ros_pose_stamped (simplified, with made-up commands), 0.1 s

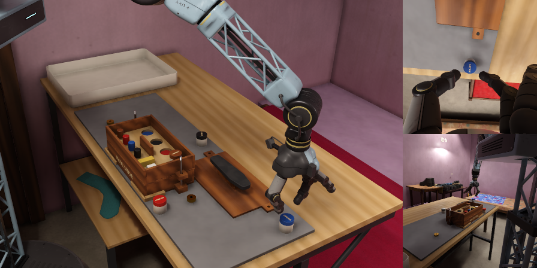R 934 -13 108, -1 0 -100, 71 71 0, 41, tips 0 -33 176, 30 122 159, 0 31 178, -30 125 157. Camera 889 -1025 891, -16 85 -51, 98 20 2
pose: {position: {x: 0.9344, y: -0.0133, z: 0.1080}, orientation: {x: -0.383, y: -0.924, z: -0.001, w: 0.004}}
gripper: {position: 0.0410}
thumb: {thumb_x: 0.0000, thumb_y: -0.0333, thumb_z: 0.1756}
index: {index_x: 0.0303, index_y: 0.1221, index_z: 0.1594}
middle: {middle_x: 0.0000, middle_y: 0.0310, middle_z: 0.1776}
ring: {ring_x: -0.0303, ring_y: 0.1245, ring_z: 0.1567}

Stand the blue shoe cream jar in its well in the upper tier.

pose: {position: {x: 0.9370, y: -0.0132, z: 0.0858}, orientation: {x: -0.383, y: -0.924, z: -0.001, w: 0.004}}
gripper: {position: 0.0479}
thumb: {thumb_x: 0.0000, thumb_y: -0.0363, thumb_z: 0.1756}
index: {index_x: 0.0303, index_y: 0.1252, index_z: 0.1564}
middle: {middle_x: 0.0000, middle_y: 0.0349, middle_z: 0.1776}
ring: {ring_x: -0.0303, ring_y: 0.1246, ring_z: 0.1567}
